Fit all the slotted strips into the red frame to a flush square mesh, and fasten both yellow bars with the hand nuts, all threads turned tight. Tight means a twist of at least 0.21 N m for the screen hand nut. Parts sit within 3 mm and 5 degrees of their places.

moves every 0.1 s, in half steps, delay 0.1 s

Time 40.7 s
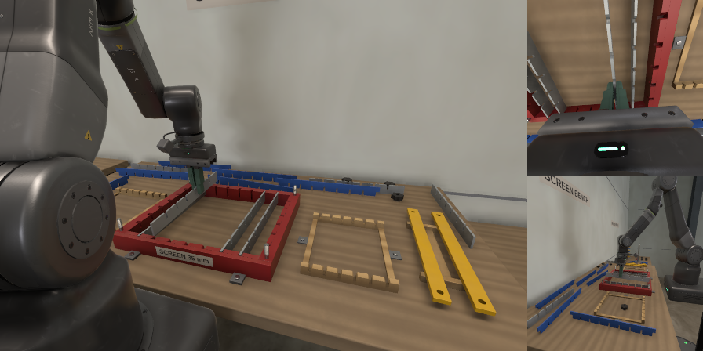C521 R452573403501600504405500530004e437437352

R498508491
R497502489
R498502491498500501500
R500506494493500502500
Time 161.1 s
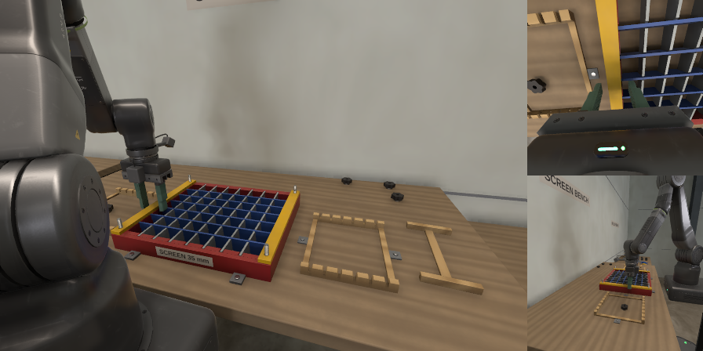C521 R425578393500600500595500470048e422437350

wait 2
R501486498
R501470498500498500500
R491454502500486500500
R480448504500472500500
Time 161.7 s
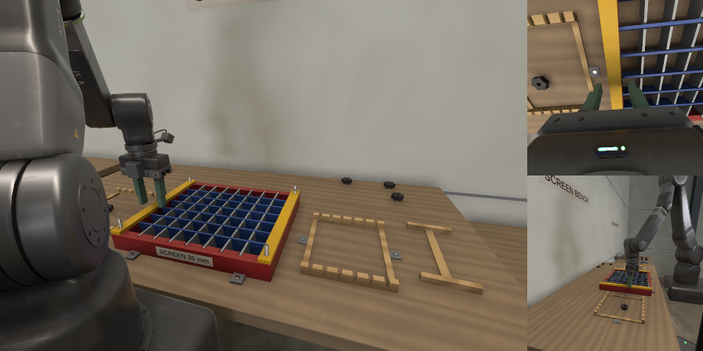C521 R424573393500600500596500474048e424435345

R463456512500450500500
R449472516500430500500
R435488520500416500500
R431496521500408500500
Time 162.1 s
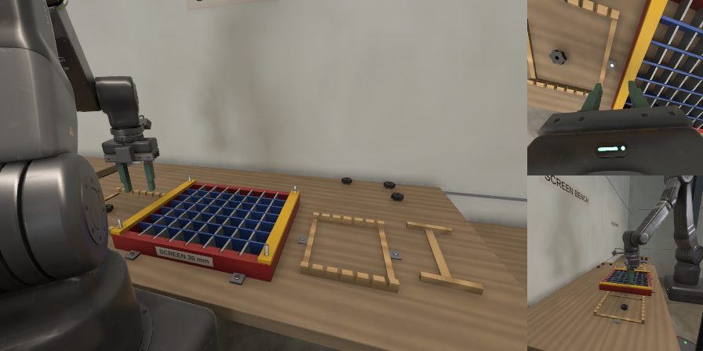C521 R413566396500600500598500521048e421433341

R429500523500404500500
R429500523499402502500
R429500523499404502500
R431500523501406502500
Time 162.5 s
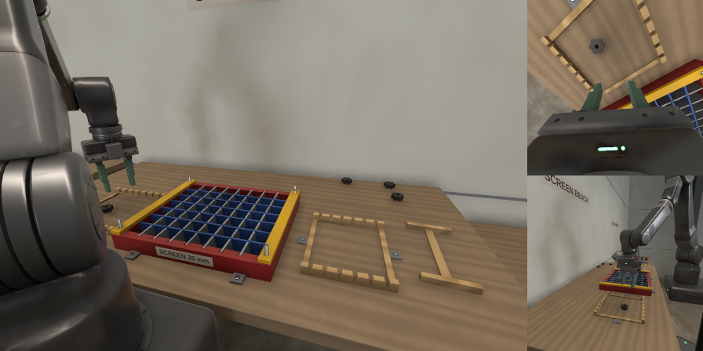C521 R398566402500600499560500580048e413437344

R434504520502410501500
R440512518500418500500
R457528512500438500500
R472540508499460502500
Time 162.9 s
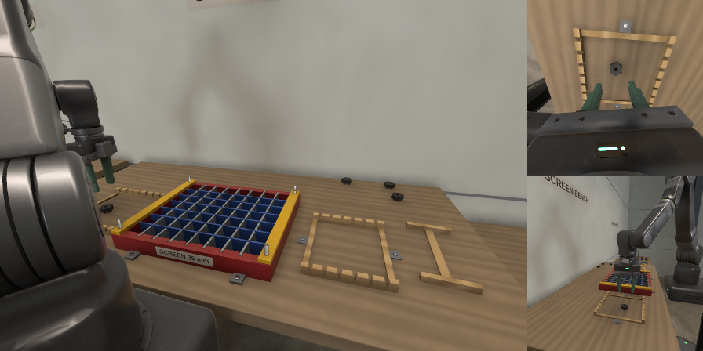C521 R385570406501600500505500600048e405441348

R489538503501480502500
R498528501502492501500
R501514498
R501504498
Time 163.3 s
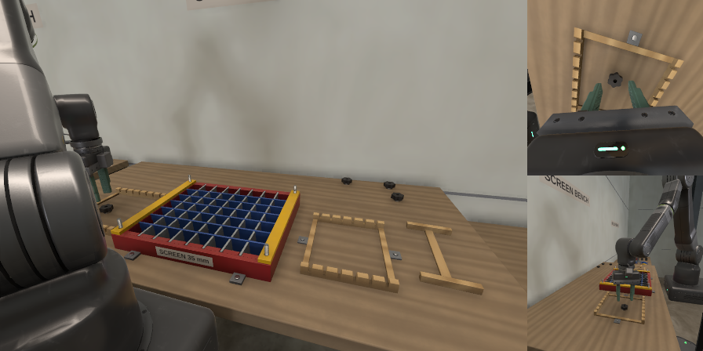C521 R383576406500600500495500600048e402445352

hold
hold
R505510497
R509524498
R507534498
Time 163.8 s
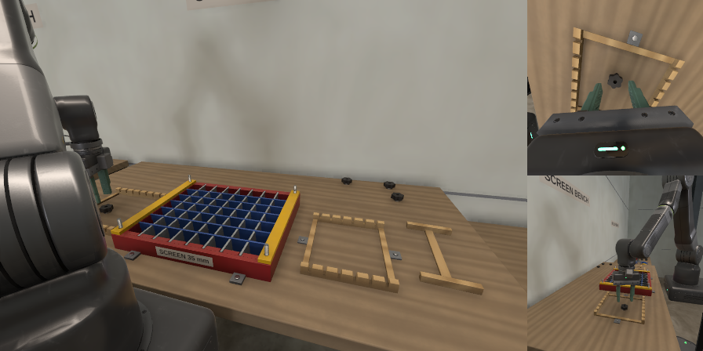C521 R384578406500600500495500600048e401446353

R502536499
R501530498
R502524499
R502512499
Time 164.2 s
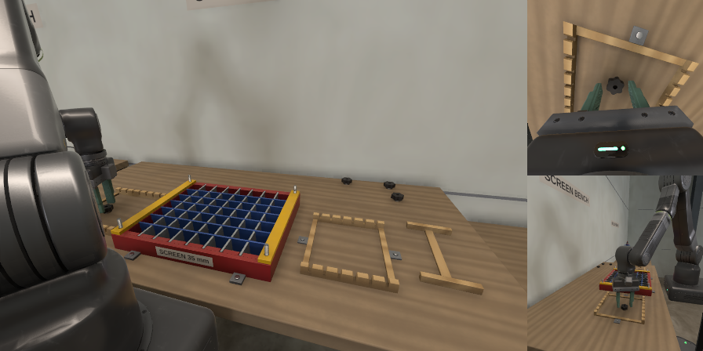C521 R384585406500600500496500600048e399450357

hold
hold
R501498498500500500460
R501498498500500500460
R501498498500500500460
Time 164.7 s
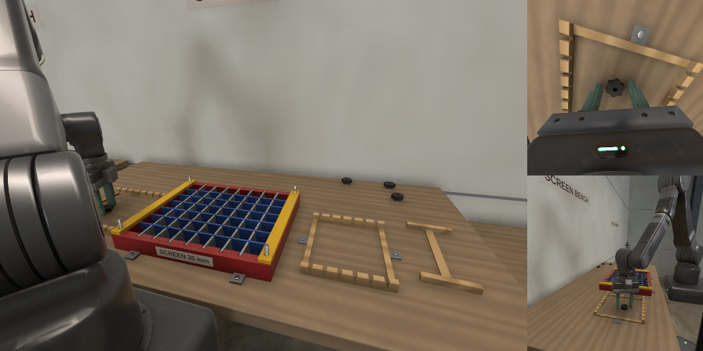C521 R384586406500600500496500600048e399450358

hold
R501498498500500500462
hold
hold
R502500499
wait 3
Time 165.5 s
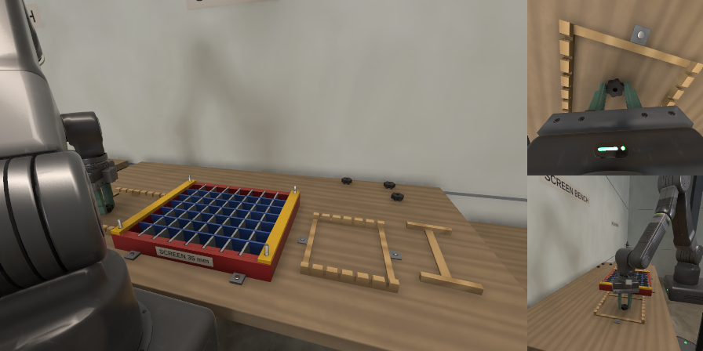C521 R384586406500600500496500600031e399450358

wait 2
R501484498
R501466498
R502438499
R506418500499496502500
R524416509500482500500
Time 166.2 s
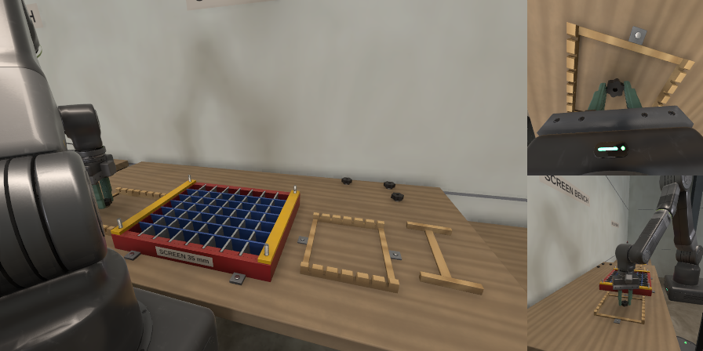C521 R384577406500600500495500600031e404443351

R546428522500466500500
R577454537500442500500
R600478549500420500500
R616494558500408500500
